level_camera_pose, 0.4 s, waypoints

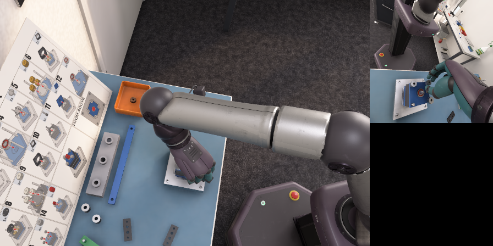R 76 814 254, 0 100 -1, 74 0 -67, 17, tips 15 31 125, 23 63 126, 7 62 125, -10 40 66, -22 39 60. Base. Camera 925, 5 91 42, 100 -6 0
R519704313500600499574500433017t500500500i500500500m500500500r500500500l500500500 B500500500

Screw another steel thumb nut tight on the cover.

R519704314500600500575500434012t500504500i501495500m500496500
